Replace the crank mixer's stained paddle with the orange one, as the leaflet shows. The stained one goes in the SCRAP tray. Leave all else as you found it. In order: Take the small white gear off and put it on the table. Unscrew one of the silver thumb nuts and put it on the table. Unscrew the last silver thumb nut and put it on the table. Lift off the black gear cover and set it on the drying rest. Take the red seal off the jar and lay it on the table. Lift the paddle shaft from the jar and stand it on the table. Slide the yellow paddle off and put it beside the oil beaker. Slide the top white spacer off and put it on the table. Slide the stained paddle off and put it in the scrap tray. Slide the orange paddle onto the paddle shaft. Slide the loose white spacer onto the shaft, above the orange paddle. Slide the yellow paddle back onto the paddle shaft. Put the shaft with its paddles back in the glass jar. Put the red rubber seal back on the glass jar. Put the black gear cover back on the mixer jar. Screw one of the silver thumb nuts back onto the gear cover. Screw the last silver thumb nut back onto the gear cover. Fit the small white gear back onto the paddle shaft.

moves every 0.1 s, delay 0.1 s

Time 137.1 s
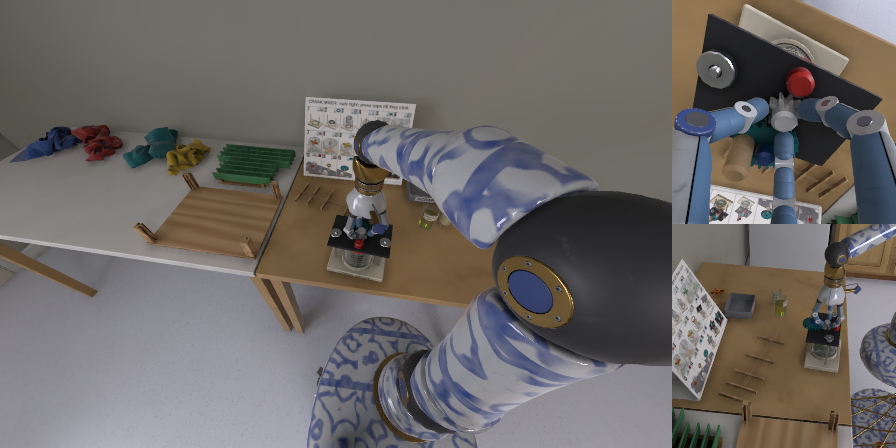C551 R517617340500600500405500532030t500477647i519512647m481511647e538530265

R500500500i495497500m505497500
Rt500505500i496497500m504497500
Rt500505500i496497500m504497500
Rt500501500i499499499m501499499
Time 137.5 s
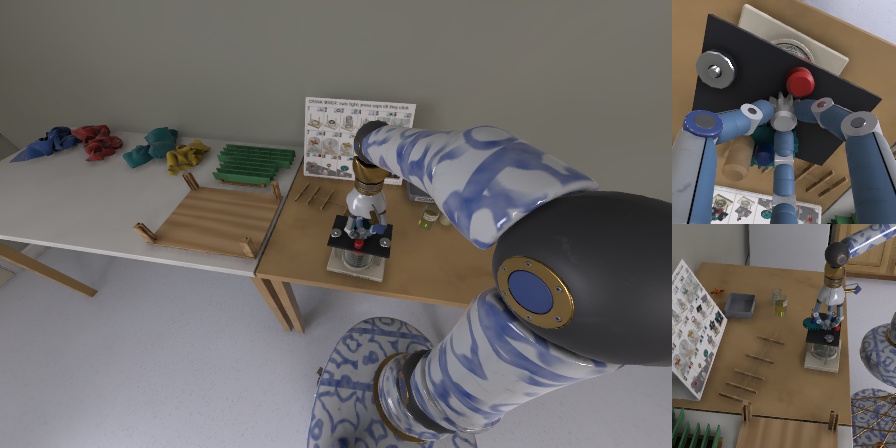C551 R517616340500600500405500532020t500482647i516509648m484509648e538530265

Rt500505497i492495495m508495495
Rt500511494i484491491m516491491
Rt500516492i478488487m522488487
hold
Rm521488487
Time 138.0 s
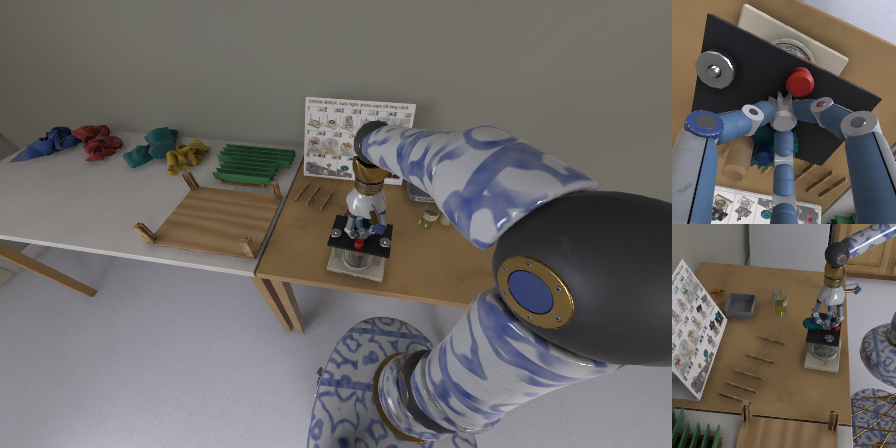C551 R517617340500600500405500532019t500483646i516508647m485509647e538530265

hold
hold
R500494500
R500487500
R500484500
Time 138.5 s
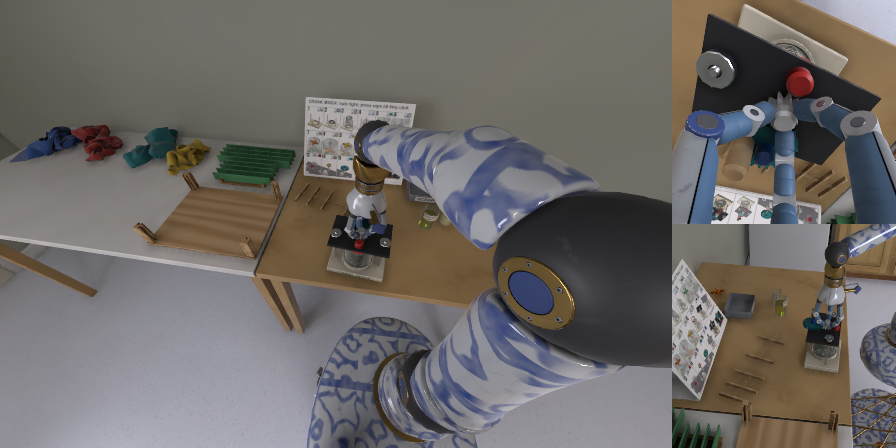C551 R517615340500600500405500532019t500483646i517508647m485509647e538530264

R501483500
R501481500
R500480500
R500487500
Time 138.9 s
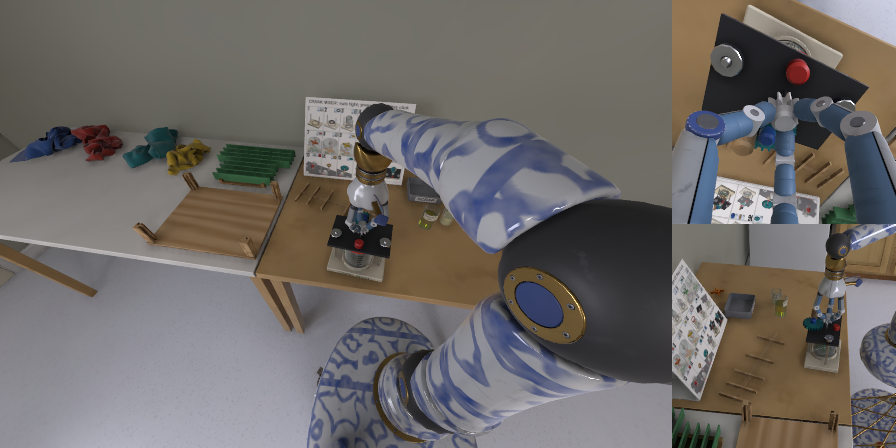C551 R517607340500600500405500532019t500483646i517508647m485510647e538530263

R500496500
hold
hold
R490500513500503500500
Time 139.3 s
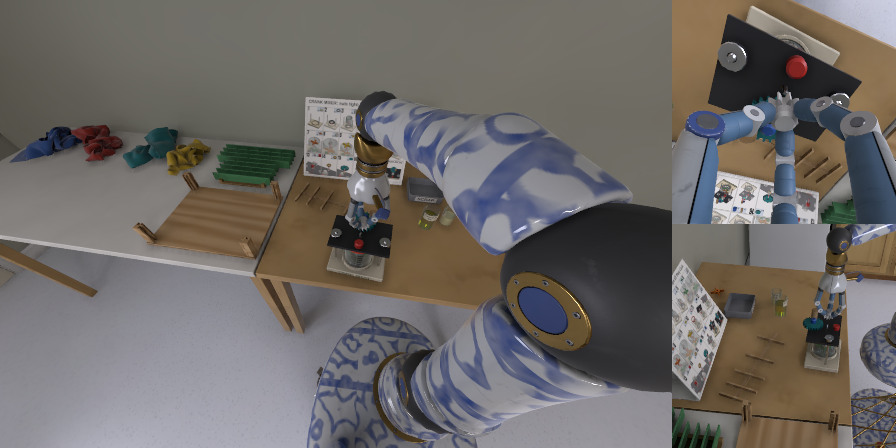C551 R517605340500600500405500532019t500483646i517508647m485510647e538530263

R480500526500507500500
R474507536500509500500
R472514539500509500500
R470518541500509501500
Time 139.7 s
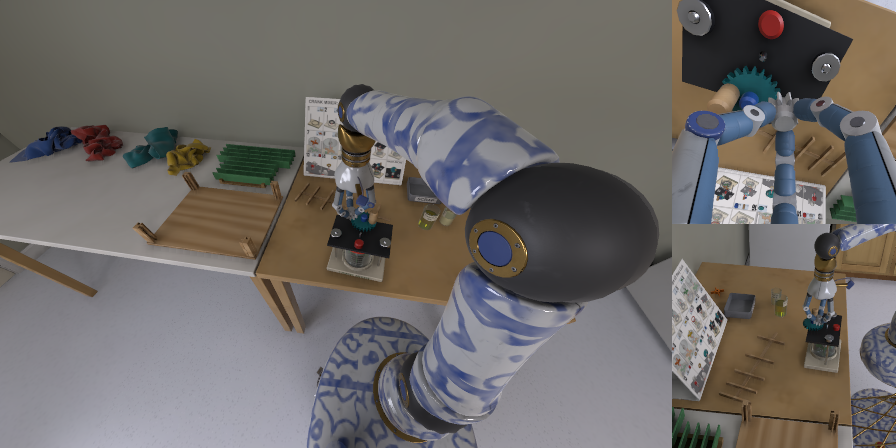C551 R507608354501600499410501543019t500483646i517508647m485510647e536533279

R470519541501509501500
R471522540501509501500
R472526538501509501500
R476534532501509500500
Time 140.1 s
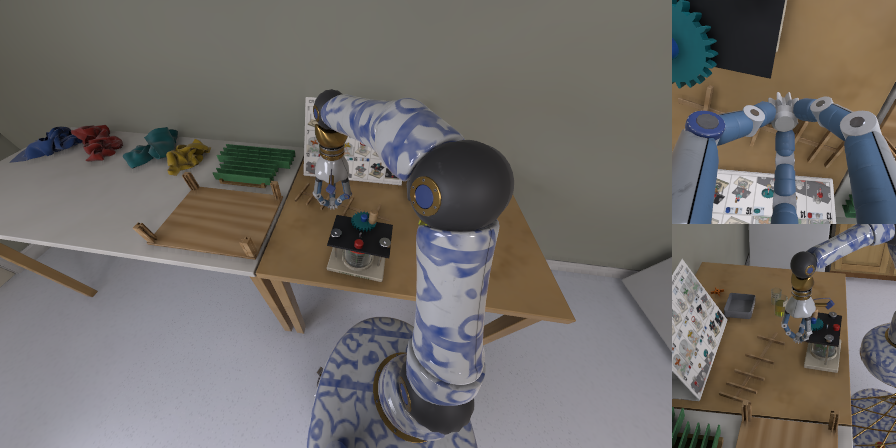C551 R495617371500600499416501555019t500483646i517508647m485510647e530543299

R481541525501509500500
R488548516501509501500
R494550509501509501500
R498544503501507500500
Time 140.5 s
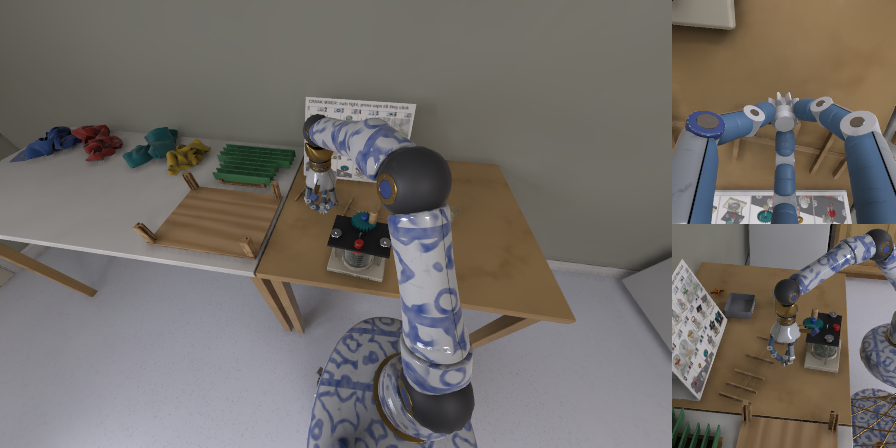C551 R489637378500600499424501565019t500483646i517508647m485510647e525551310

R500535501501505500500
R501524500501503501500
R500515500
R500508500
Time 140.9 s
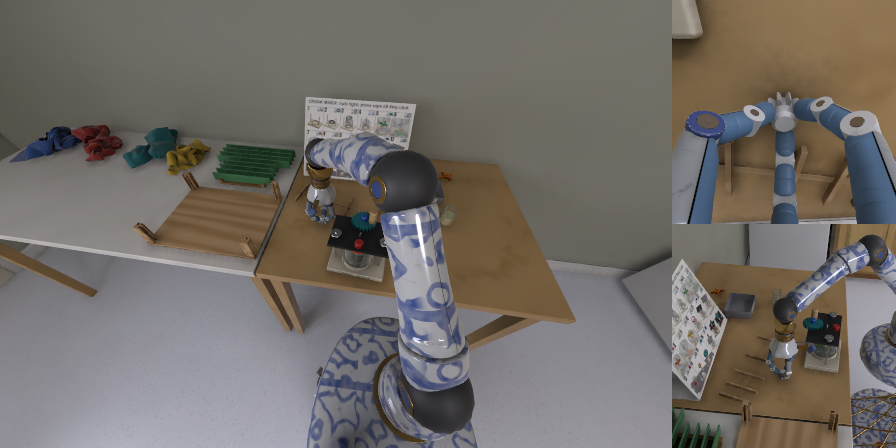C551 R488648379500600500428500569019t500483646i517508647m485510647e524554313

hold
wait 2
R500500499i478489487
Rt500509495i484492491m514491491
Rt500498499i497499497m501498497
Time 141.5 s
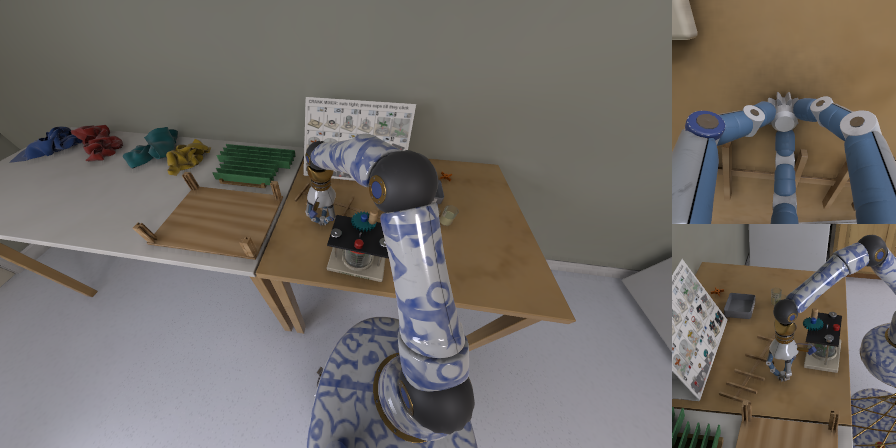C551 R488649379500600500428500569019t500483646i517508647m485510647e524554313

R501500500t500491500i505505499m493503499
Rt500490501i507506499m491504500
Rt500491501i508506500m491505501
Rt500496501i504503501m495502501
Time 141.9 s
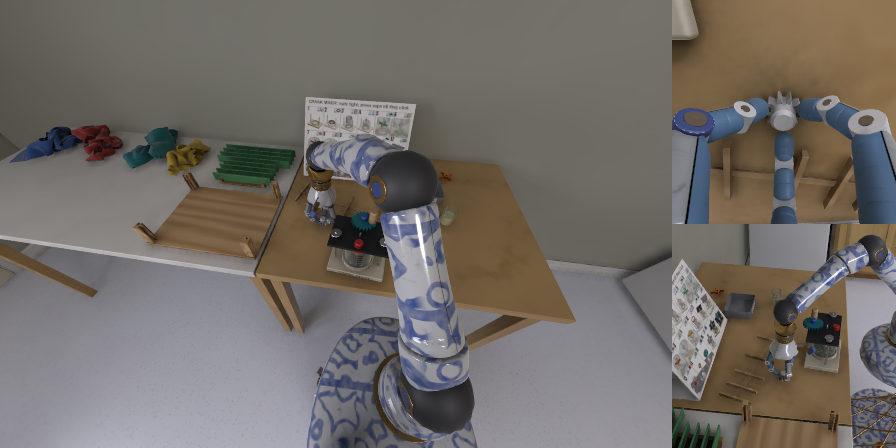C551 R489649379500600500428500569035t500474646i522513646m478513646e524554313

Ri501501501m499501501
Rt500501500
Rt500501500
R500498500t500498500i503501500m498501500
R500490500500501500500t500497500
R499481499500503500500
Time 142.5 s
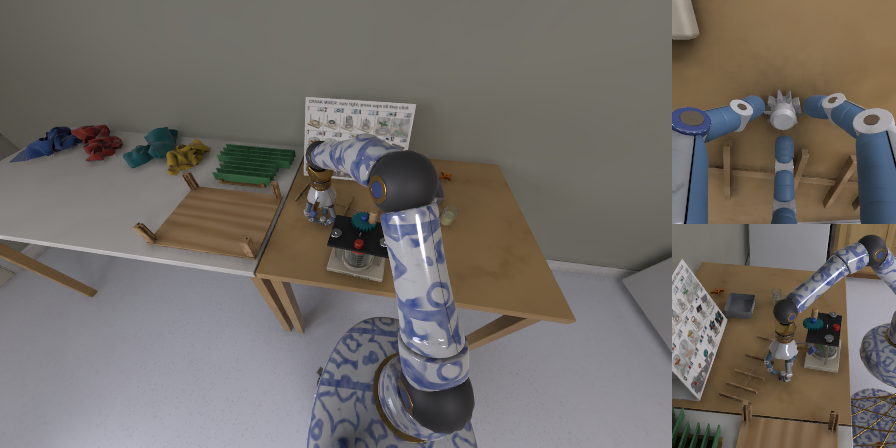C551 R489647379500600500428500569041t500471647i525515647m475514647e524554312

R499475496500509500500
R498472493500514500500
R496472487500516500500
R495473481500517499500
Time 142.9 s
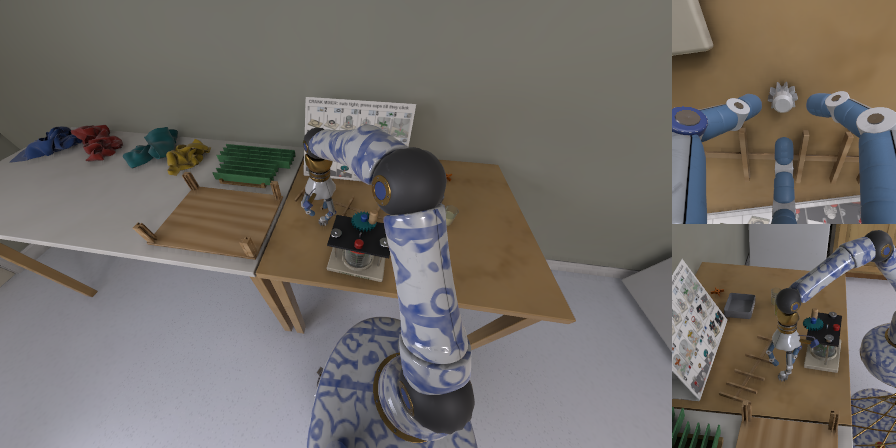C551 R487636375499600500441499581044t500470647i526515647m474515647e524549307

R496475476499518499500
R497478473499517500500
R499480472499517500500
R501481470499517500500
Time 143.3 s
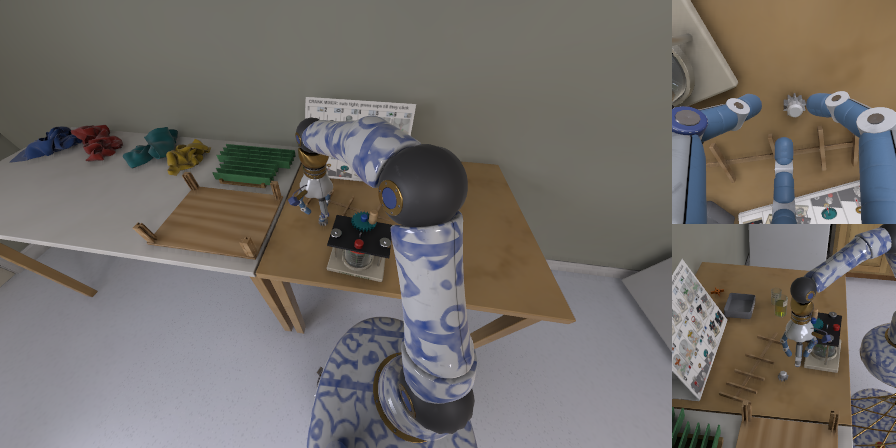C551 R486626365500600500464500593044t500470647i526515647m474515647e525542296

R505483470499517500500
R509483471499517500500
R513483472499517500500
R516484474499517500500
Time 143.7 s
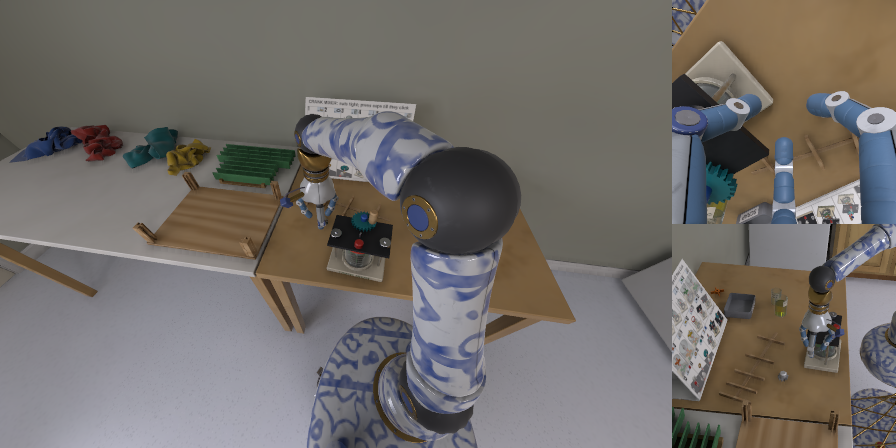C551 R490619352500600500489500599044t500470647i526515647m474515647e529535283

R518484476499517499500
R520485478500517499500
R519487482500517500500
R517490486499516500500
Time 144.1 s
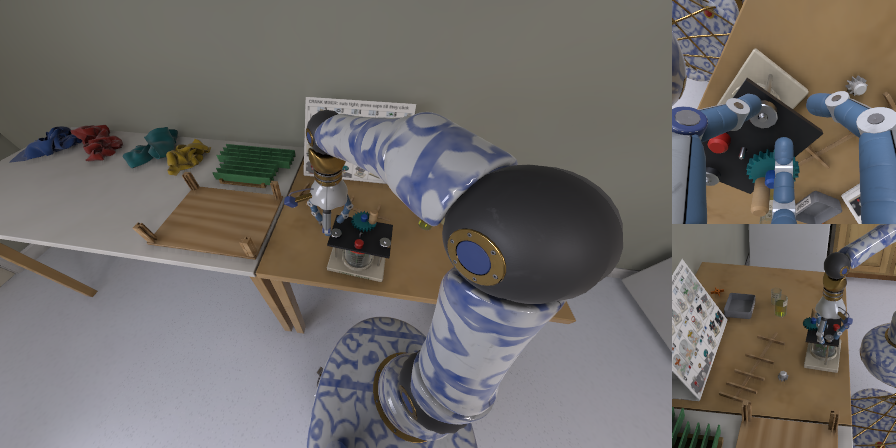C551 R498613343500600501515499599044t500470647i526515647m474515647e534532271

R510494493499510500500
hold
hold
hold
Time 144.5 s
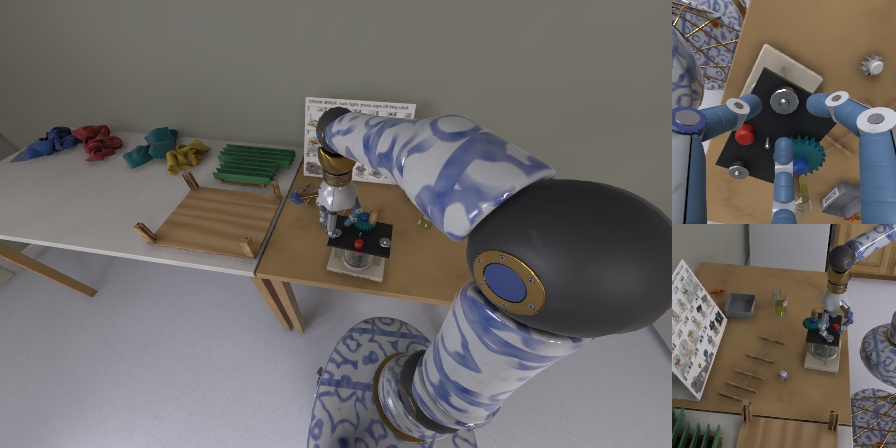C551 R500611341499600500524500597044t500470647i526515647m474515647e535531269

R500505500500508499500t500502499i497499499m503498499
R500510500500516500500t500507498i491495497m509495497
R500513500500518500500t500502500i497499499m503498499
R500514500500515500500t500506498i492495497m508495497
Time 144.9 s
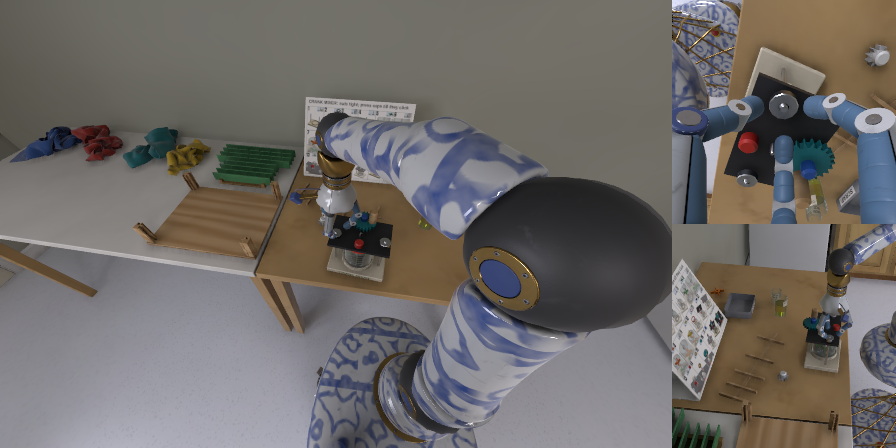C551 R500615341500600500541500591033t500474645i521512645m480512645e535531270

R500514500500509500500t500498501i503501501m496502501
R500513500
R500508499m495503502
R500502500
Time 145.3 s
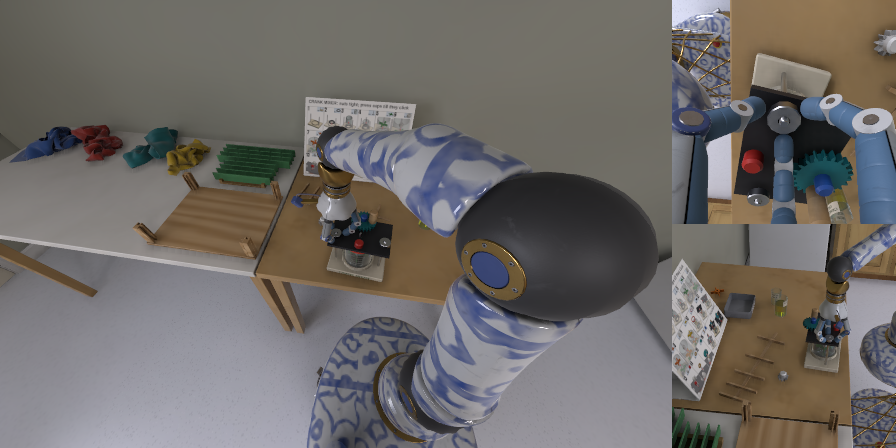C551 R500620340500600500548500588037t500473646i523513646m477513646e534531271

Ri501501501
Rt500502500i499500500m502499500
Rt500508500i494497500m504498500
Rt500507500i492495500
Ri496498500m504498500
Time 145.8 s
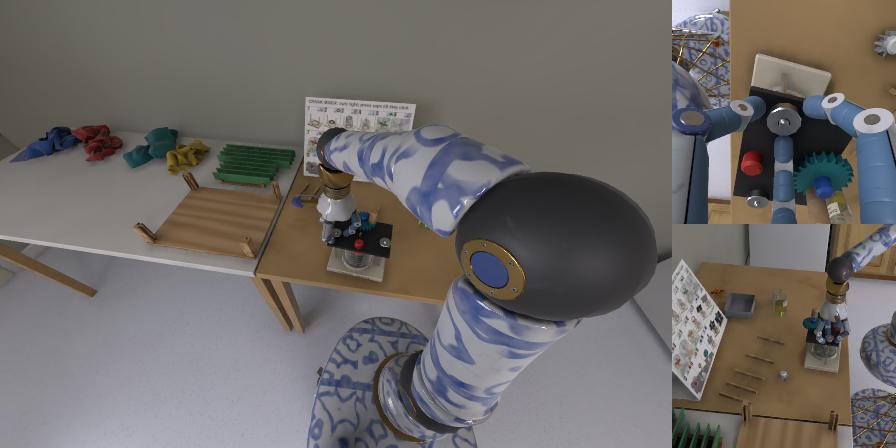C551 R500620341500600500548500588032t500477646i521512646m479512646e534531271

Ri496498500m504498500
Rt500499500i501501500m504498500
Rt500502499i497498499m502499499
Rt500507497i491495496m507496496
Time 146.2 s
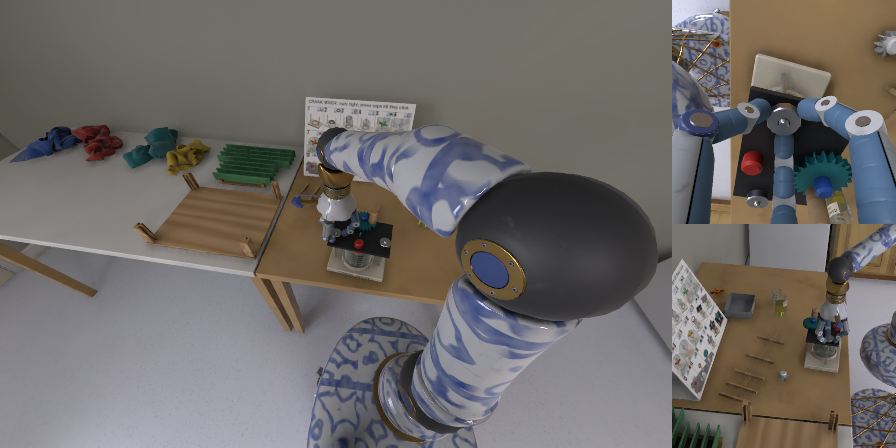C551 R500620341500600500548500588024t500480646i518510646m483510646e534531271

Rt500510496i487493494m510494494
Rt500511496i486492493m512493494
Rt500511496i486492493m512493494
R500500500500499500500
R500500500500491500500
R501500500500481500500
R501500500500477500500
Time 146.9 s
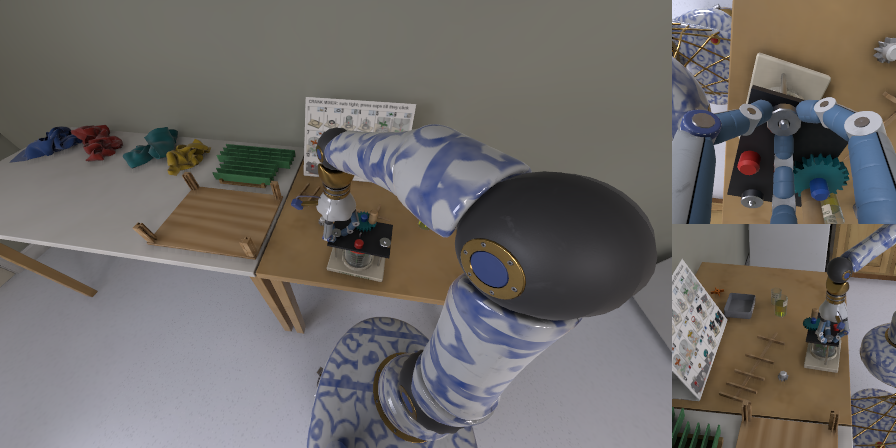C551 R500620341500600500536500593023t500481646i517511646m483510646e534531271

R501499500500477500500t500511495i486490492m514493493
R500500500500477500500t500513494i484489491m516492492
R500500500500476500500t500514493i482488489m517491490
R501499500500476500500t500512494i484490491m515492492
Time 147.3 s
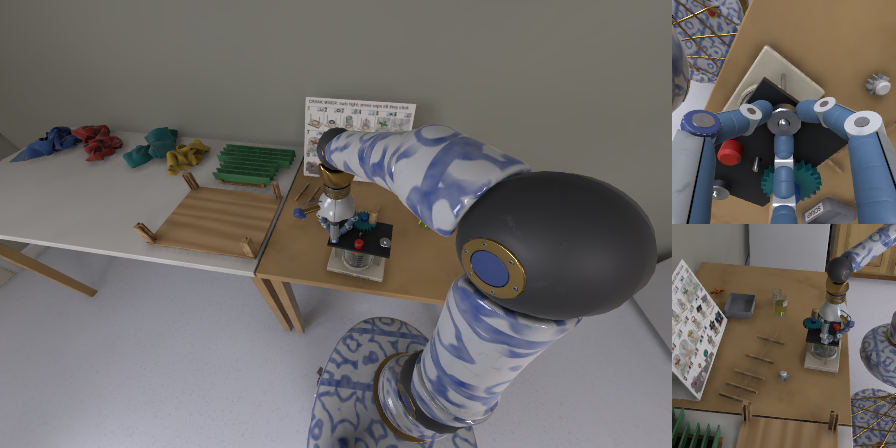C551 R500620341500600500501500600023t500481646i517510646m483510645e534531271

R501499500500477500500t500510496i487492493m512493494
R500499500500477500500
R500500500500478499500t500512495i485490492m514492493
R501500500500486500500t500510495i487491493m512493494
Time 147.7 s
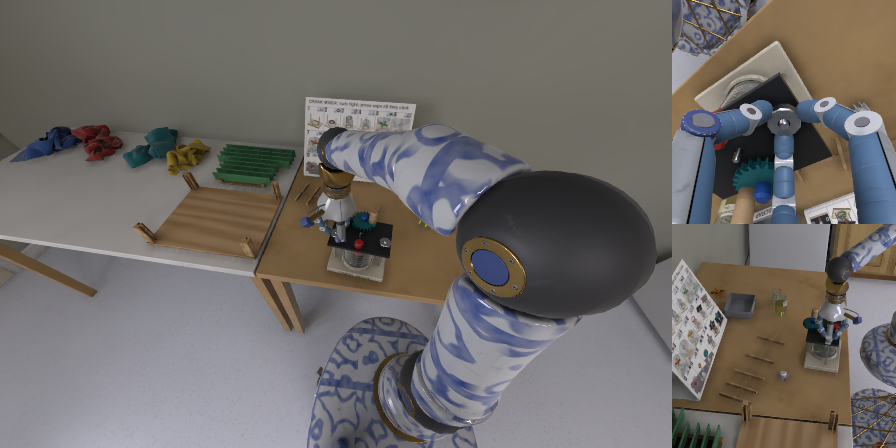C551 R500620341500600500468500595023t500481646i517511646m483510646e534532272

hold
Rm512494494
Rt500512495i484490492m514492493
R500499500501497500500t500514494i482489490m517491491
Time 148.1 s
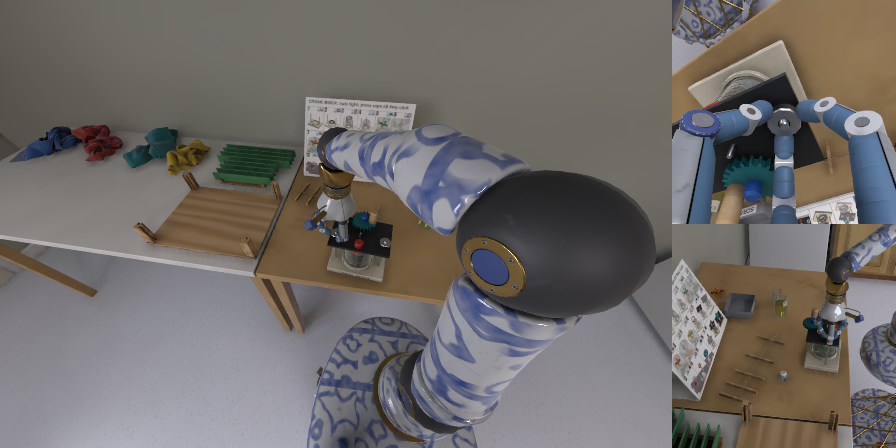C551 R500620341500600500463500593023t500481646i517511646m483510646e534532271

R500499500501480500500t500515493i481488489m518490490
R501499500500461499500t500513494i484490491m515492492
R501499500500451499500t500511495i486491492m513493493
R501499500500449500500t500512494i484490491m515492492
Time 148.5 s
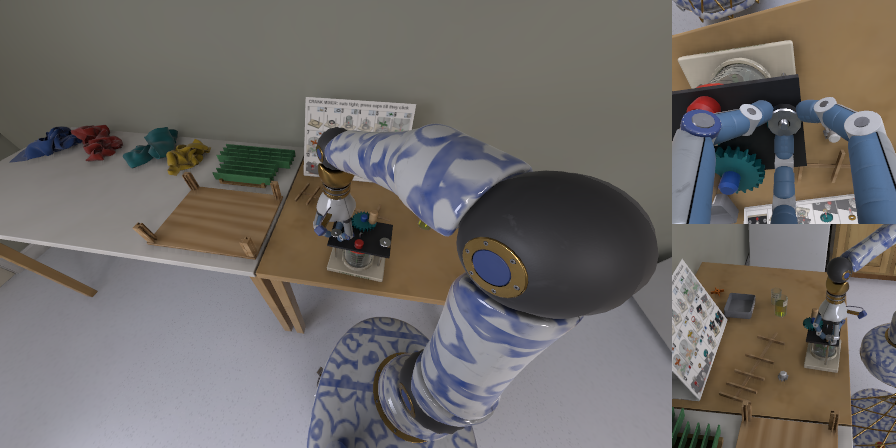C551 R500620340500600500424500565023t500481646i517511646m483510646e535531271

R500499500500449500500t500514494i482489490m517491491
R500500500500449500500t500515493i481488489m518490490
R500499500501449500500
R500499500501449500500
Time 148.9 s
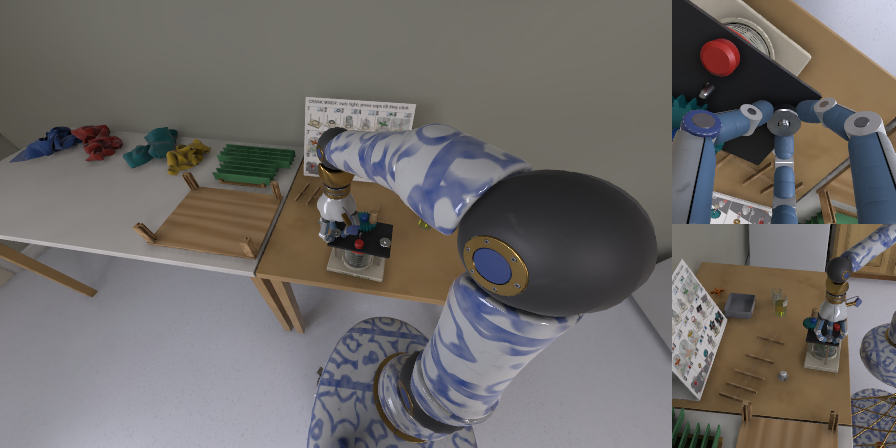C551 R500620340500600500400500495023t500481646i517511646m483510646e535531271

R500499500500449500500
R500499500500449500500
R500499500501449500500
R500499500501449500500
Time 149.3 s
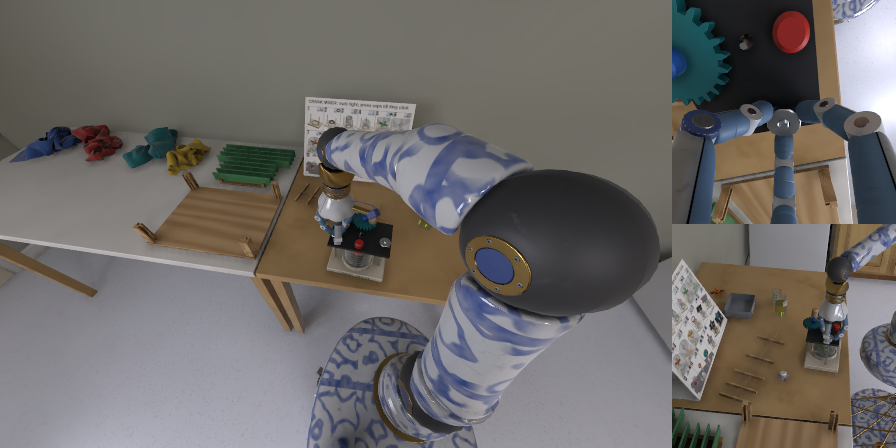C551 R500620340500600500431500428023t500481646i517511646m483510646e535531272

R500499500500449500500
R500499500500449500500
R500499500501449500500
R500499500501453500500t500511495i486491492m514493493
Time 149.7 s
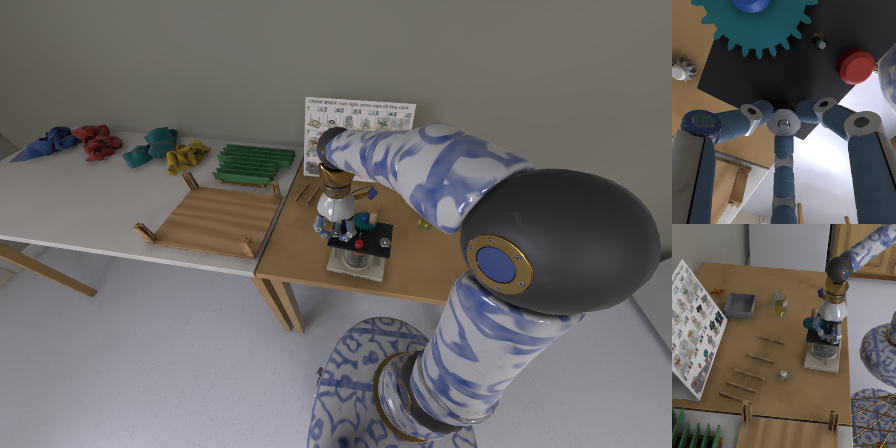C551 R500620341500600500499500400023t500481646i517511646m483510646e535531272

R500499500500471500500t500504499i495497498m505497498
Rt500499500i501500500m499500500
Rt500499500i501501500m499501500
R500500500500505500500t500498500i502501500m499501500
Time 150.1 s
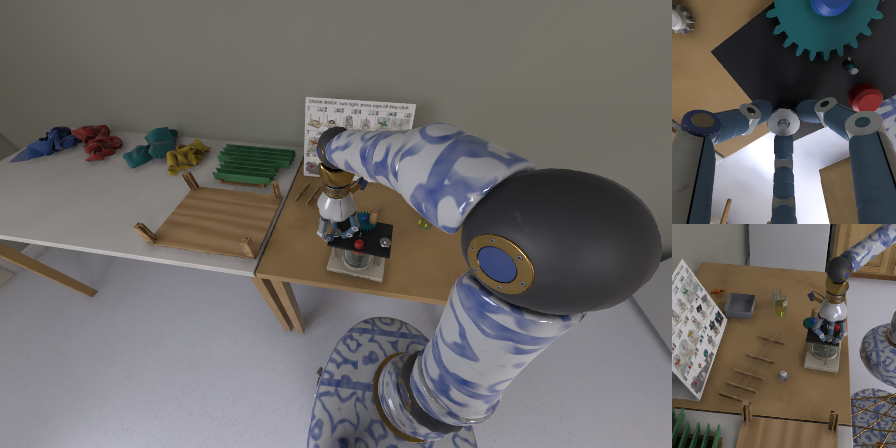C551 R500620341500600500524500403027t500479646i518512646m481511646e535532272

R500500500500524500500t500498500m499501500
R500500500500544500500t500496500i503502500m497502500
R500500500500554500500
R500500500500555500500i502501500
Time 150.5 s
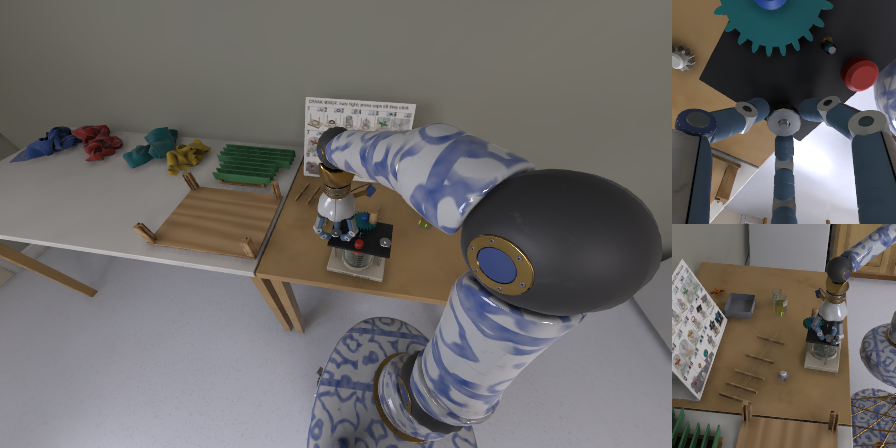C551 R500620341500600500471500404033t500476646i521513646m479512646e535531272

R500500499500555500500t500499500i502500500
R500500500499556500500t500499500m499500500
R500500500499556501500t500499500
R500500500500555500500t500499500i501500500
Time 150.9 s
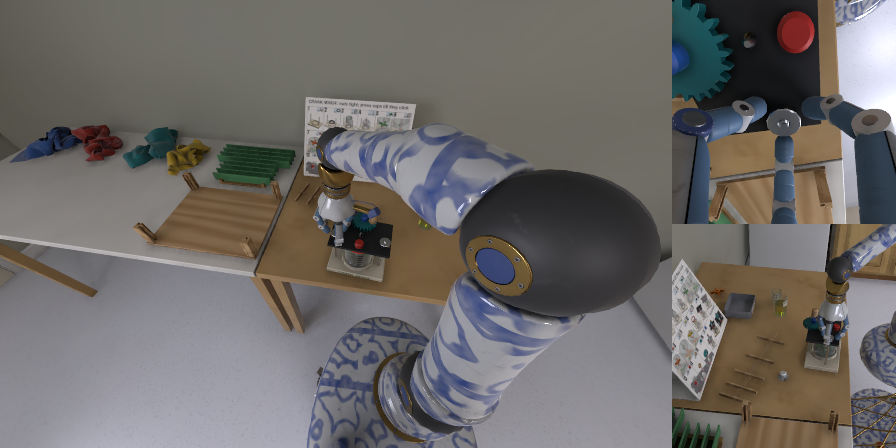C551 R500620341500600500410500457035t500474646i522513646m478513646e535531272

R500499500500555500500t500499500m499501500
R500499500499556500500
R500500500499556500500
R500500500500555500500
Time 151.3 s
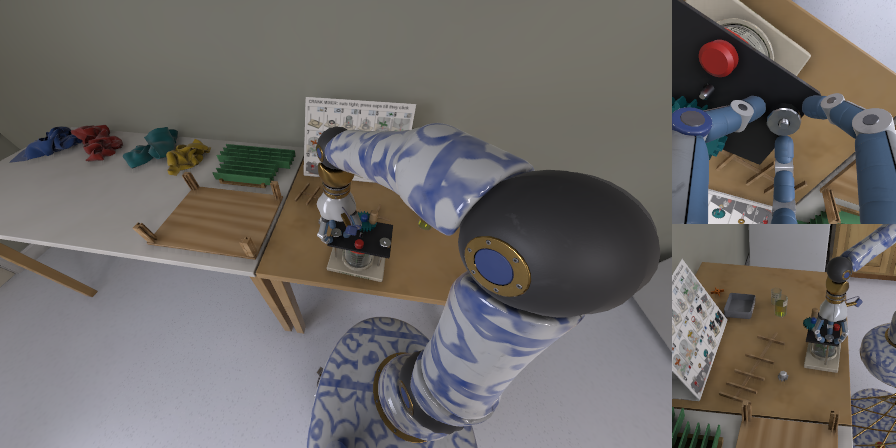C551 R500620340500600500407500537037t500473646i523513646m477514646e535532272

R500500500500555500500
R500500500500556500500
R500500500500556500500
R500500500500555501500
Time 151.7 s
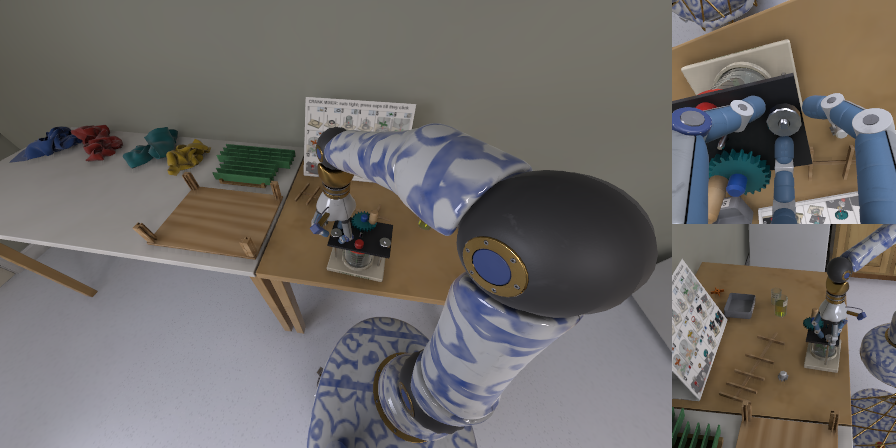C551 R500620341501600500465500594037t500473646i523513646m477514646e534532271

R500499500500555501500
R501499500500556500500
R501500500499556500500
R500500500500555500500
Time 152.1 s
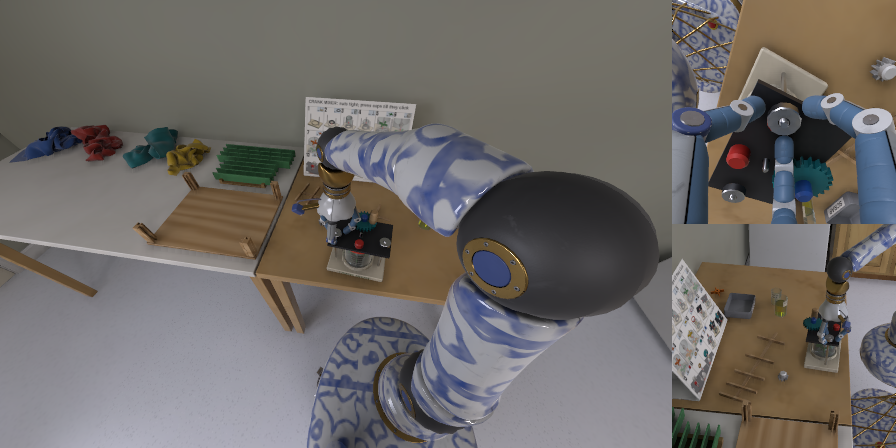C551 R500620341500600500545500589037t500473646i523513646m477514646e534531271

R500500500500555500500
R500500500500555500500
R500500500500556500500
R500499500500556500500
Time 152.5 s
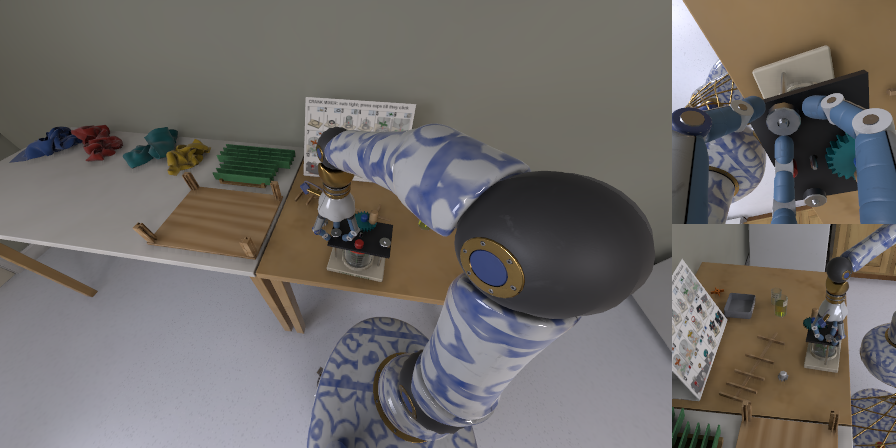C551 R500620341500600500596500528037t500473646i523513646m477514646e534532271

R500499500500556500500
R500500500500555500500
R500500500500555500500
R500500500500552500500
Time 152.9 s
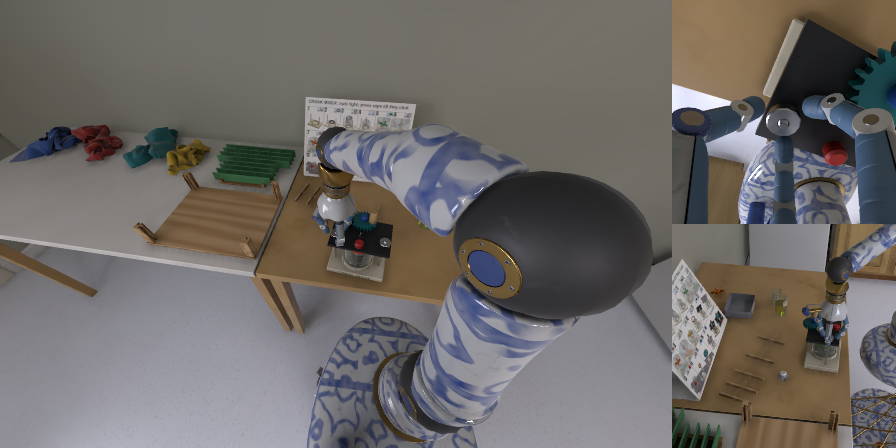C551 R500620341500600500586500448037t500473646i523513646m477514646e534532271

R500500500500533500500
hold
hold
Rt500503500i498499500m501499500
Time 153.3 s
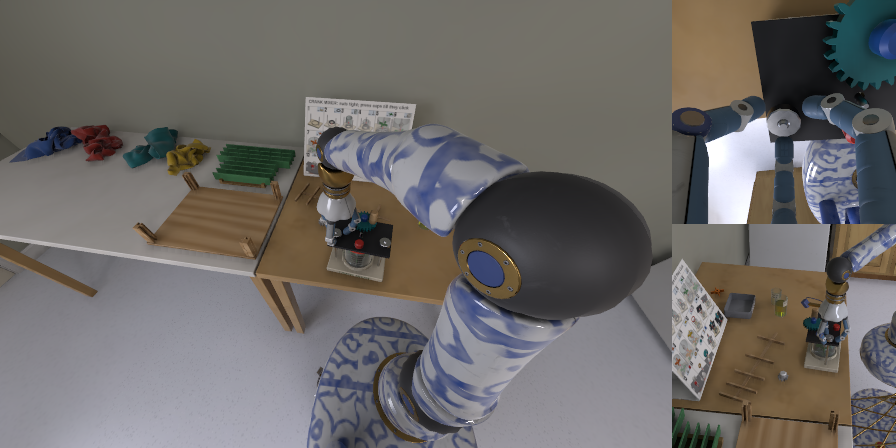C551 R500620341500600500567500426037t500474646i523513646m477514646e534532271

R500499500500500500500t500505500i496498500m506496500
Rm505497500
R500500500t500505500i496498500
Rt500505500i496498500m504498500
Rt500502499i498499499m502499499
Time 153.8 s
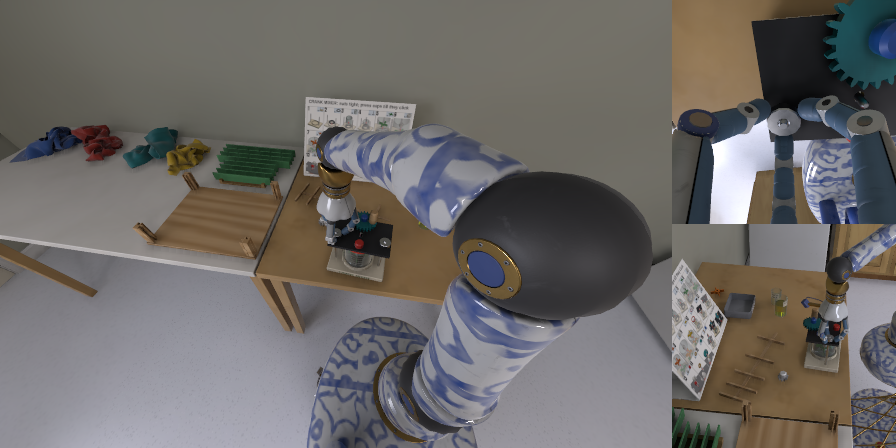C551 R500620341500600500567500426026t500480647i518511647m481511647e534532271

Rt500505498i493496497m508495497
Rt500508496i489493494m512493494
Rt500510495i487492493m514491493
Ri488493494
Rm513492493
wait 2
R500499500500477500500
R500499500500454500500
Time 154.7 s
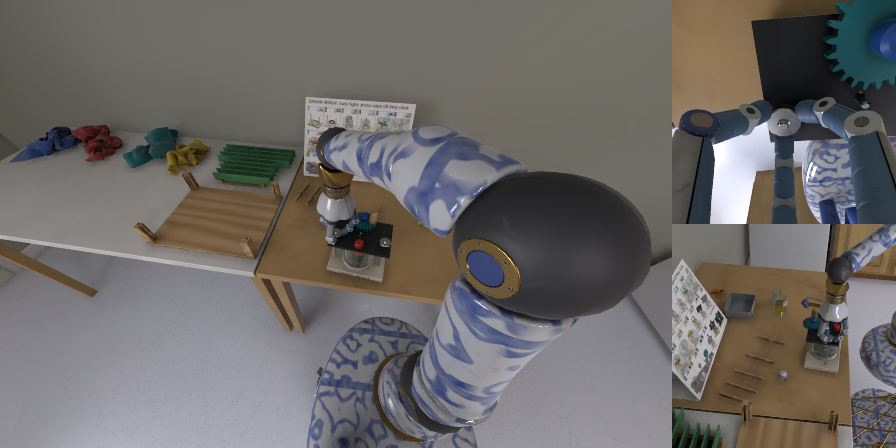C551 R500620341500600500576500435023t500480646i516510646m482510646e534532271

R500499500500445500500t500510496i488492494m514492493
R500499500501445501500t500512494i486491492m516491491
R500499500501444501500t500514494i484490491m518490490
R500499500500444500500t500514493i484489490m519489489
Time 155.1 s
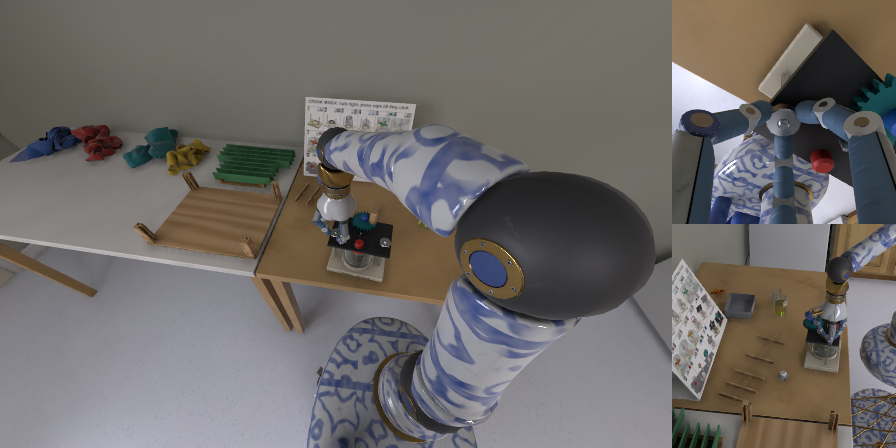C551 R500620341500600500599500511023t500480646i516510646m483510646e534531271

R500499500500444499500
R500499500500444500500
R500499499500444500500
R500499500500444500500
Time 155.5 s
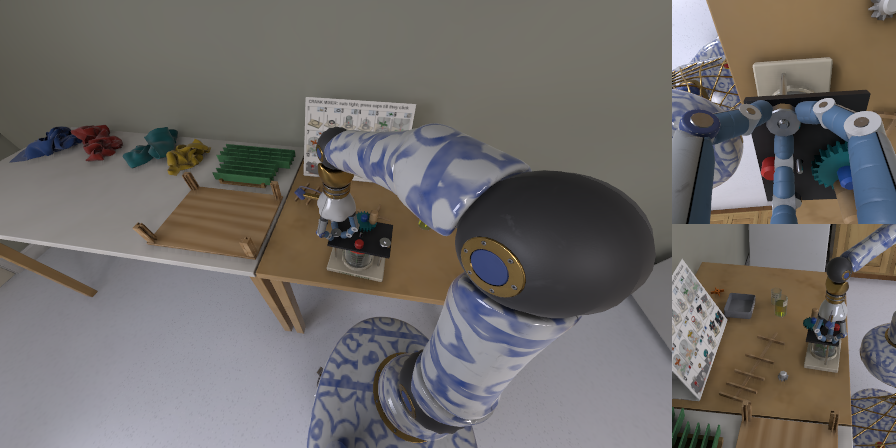C551 R500620341500600500559500581023t500481646i516510645m483510646e534532271

R500499500500444500500
R501499500500444500500
R501499499500444500500
R500499499500444500500
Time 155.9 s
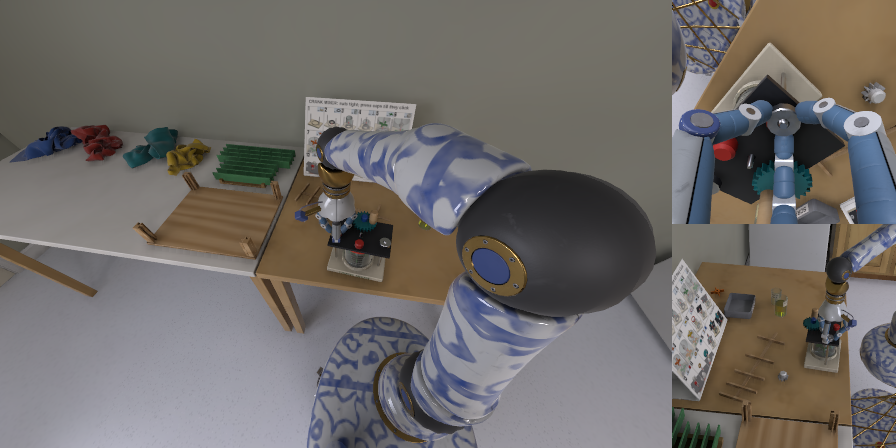C551 R500620341500600500479500598023t500481645i516510645m483510646e535531271

R500499500500445500500
R501499500500445500500
R501499500501444500500i485488491
R501499500501444500500
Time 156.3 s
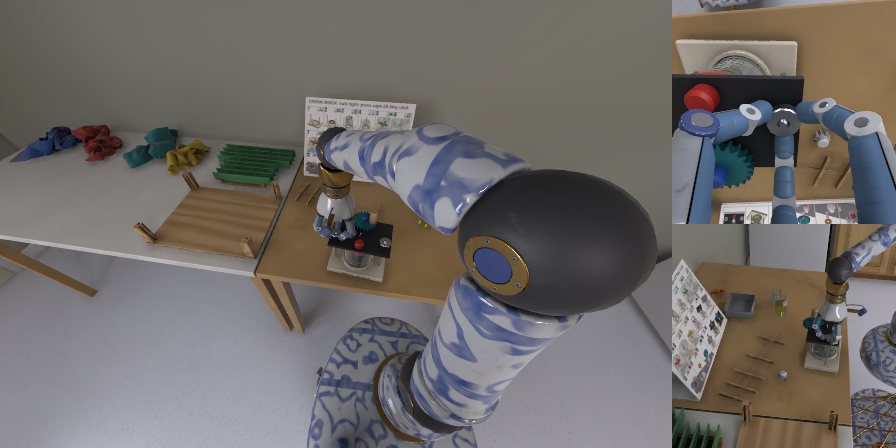C551 R500620341500600500414500551023t500481645i516510645m483510646e535531272

R501499500500444500500
R501499500500444500500
R500499500500444500500
R500499500500444500500
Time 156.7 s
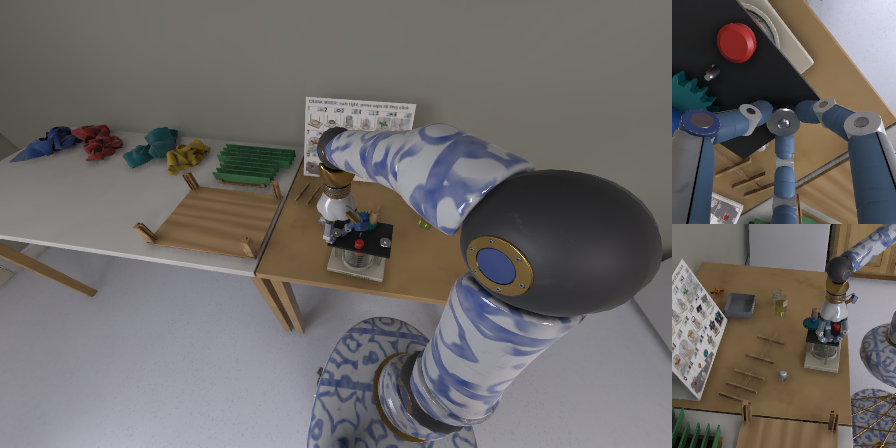C551 R500620341500600500404500471023t500481645i516510645m483510646e535532272

R501499500501444500500
R501499500501445500500m517488490
R500499500501445500500
R500499500500444500500
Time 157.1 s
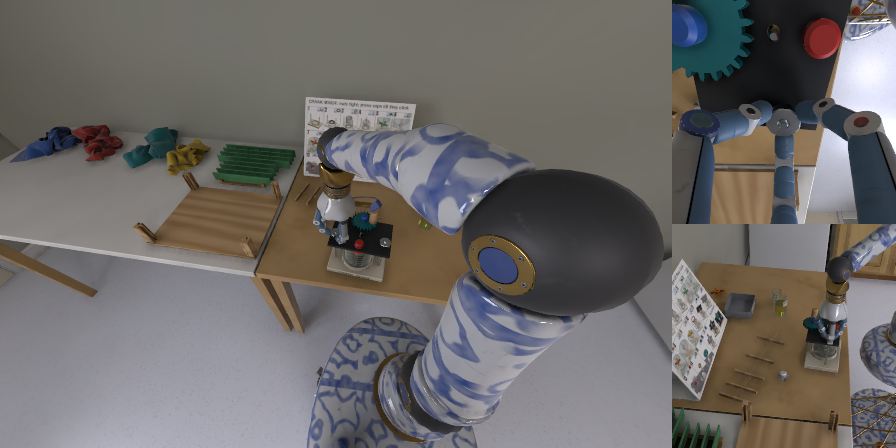C551 R500620340500600500456500410023t500481645i516510645m483510646e536531272

R500499500500444500500
R500499501501448500500t500511495i489491493m514491492
R500499500501468500500t500504499i496497498m505497498
R500499500t500499500i501500500m500501500
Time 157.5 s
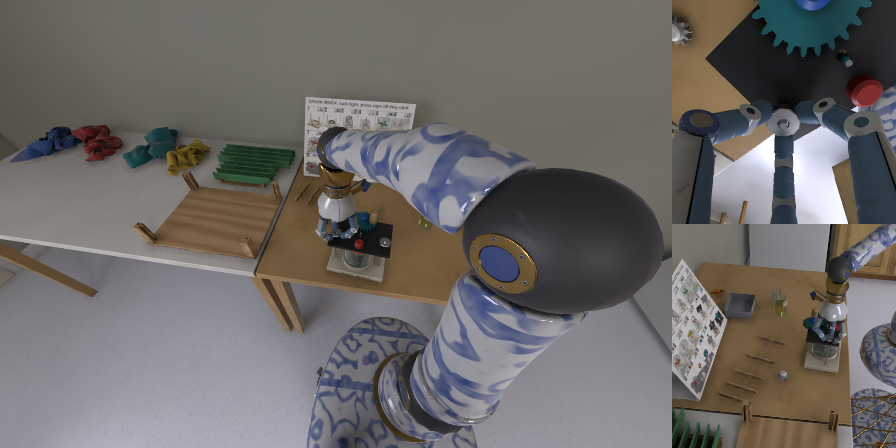C551 R500620341500600500523500403023t500480646i516510646m483510646e536531272

Rt500499500i501501500m499501500
R500499500500504500500t500498500i502501500m499501500
R500500500500523500500t500498500i502501500m498501500
R500500500500544500500t500497500i503501500m497501500
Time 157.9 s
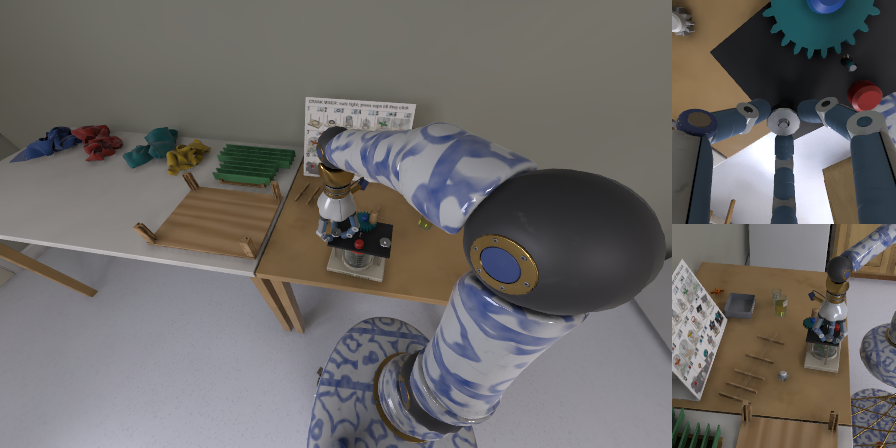C551 R500619341500600500511500401028t500478646i518512646m480512646e536531272

R500500500500553500500i502501500
R500500500499555500500t500498500i503501500m498501500
R500500500499555500500t500498500
R500500500500555500500m499501500
